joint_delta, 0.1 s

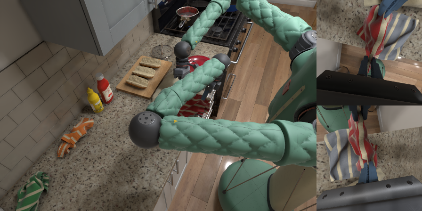R joints 101 49 -107 123 -72 56 71, 615 -81 556, -12 45 -88, 13 89 44, 3. L joints 95 18 -98 132 82 -98 104, 489 -56 558, 23 19 -95, -14 -96 -23, 11. Torso joints 713. Base. Camera 411 681 1366, 27 -58 -76, -94 -33 -8

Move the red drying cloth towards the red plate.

R489518496504494494484499 L488482494488489500507497 T503 B500500500
